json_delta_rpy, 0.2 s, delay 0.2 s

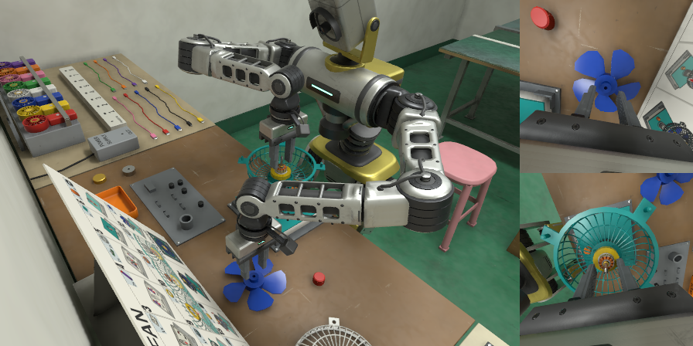R 276 41 183, 0 0 -100, 100 1 0, 37. L 471 187 57, 0 0 -100, 100 1 0, 38. Base. Camera 780 585 718, -49 -61 -62, -79 61 2

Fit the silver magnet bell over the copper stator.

{"right": {"position": {"x": 15.4, "y": -24.3, "z": 3.0}, "rotation": {"roll": 0.1, "pitch": -0.1, "yaw": 0.0}}}
